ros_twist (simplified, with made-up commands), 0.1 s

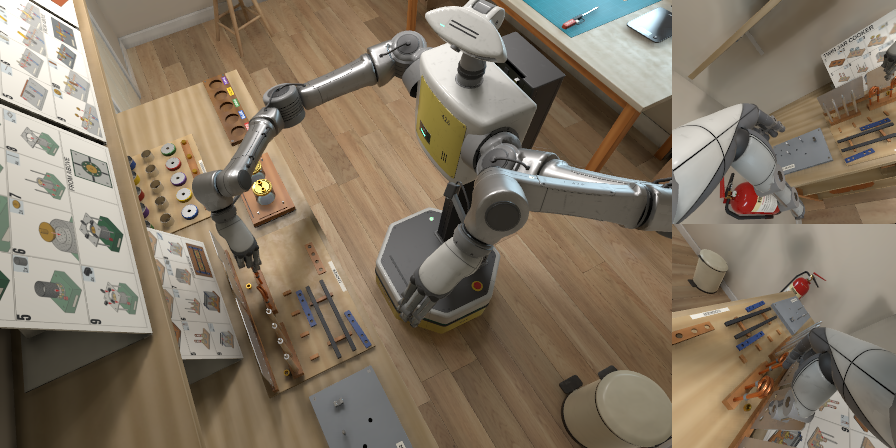R 740 66 1023, 20 5 -98, -26 97 -1, 36, tips 13 15 134, 17 87 136, 6 47 80, -11 44 71. L 425 441 1285, 0 -1 -100, -97 -26 0, 104, tips 9 10 133, 25 -112 135, 6 -113 136, -11 -113 131. Base. Camera 652 682 2061, -14 -50 -85, -91 41 -8

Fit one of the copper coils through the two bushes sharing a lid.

right_twist: {linear: {x: -0.008, y: 0.002, z: -0.076}, angular: {x: 0.03, y: 0.02, z: -0.04}}
right_gripper: {position: 0.035}
right_thumb: {thumb_x: 0.000, thumb_y: 0.000, thumb_z: 0.000}
right_index: {index_x: 0.000, index_y: 0.000, index_z: 0.000}
right_middle: {middle_x: 0.000, middle_y: 0.000, middle_z: 0.000}
right_ring: {ring_x: 0.000, ring_y: 0.000, ring_z: 0.000}
left_twist: {linear: {x: 0.000, y: 0.000, z: 0.000}, angular: {x: 0.00, y: 0.00, z: 0.00}}
left_gripper: {position: 0.104}
left_thumb: {thumb_x: 0.000, thumb_y: 0.000, thumb_z: 0.000}
left_index: {index_x: 0.000, index_y: 0.000, index_z: 0.000}
left_middle: {middle_x: 0.000, middle_y: 0.000, middle_z: 0.000}
left_ring: {ring_x: 0.000, ring_y: 0.000, ring_z: 0.000}
cmd_vel: {linear: {x: 0.000, y: 0.000}, angular: {z: 0.00}}
